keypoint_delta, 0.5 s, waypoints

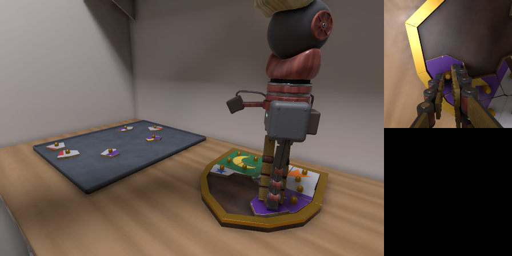R 151 224 313, 0 100 0, 26 0 96, 11. Base. Camera 265, 0 29 96, 100 -1 0

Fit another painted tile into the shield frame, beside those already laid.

R503504498504499509498499489 B500500500
